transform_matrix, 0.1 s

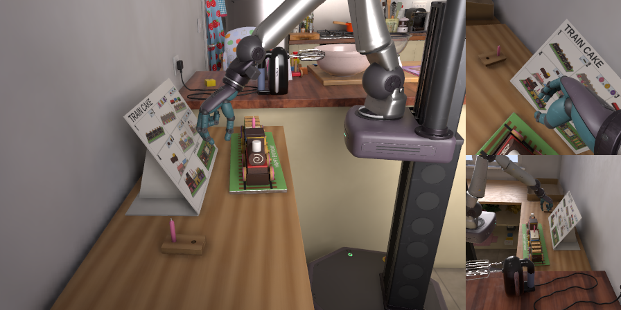R 484 293 161, -8 2 -100, 87 48 -6, 29, tips 15 25 124, 24 69 125, 7 69 125, -10 40 66, -22 39 60. Base. Camera 203 1124 494, 26 -88 -40, -96 -27 -4
matrix: -0.479 0.874 -0.079 0.484 0.876 0.481 0.021 0.293 0.057 -0.060 -0.997 0.161; gripper: 0.029; thumb: 0.015 0.025 0.124; index: 0.024 0.069 0.125; middle: 0.007 0.069 0.125; ring: -0.010 0.040 0.066; little: -0.022 0.039 0.060
base: 0.000 0.000 0.000

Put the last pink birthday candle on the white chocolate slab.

matrix: -0.535 0.842 -0.072 0.491 0.843 0.538 0.018 0.362 0.054 -0.051 -0.997 0.149; little: -0.021 0.039 0.059
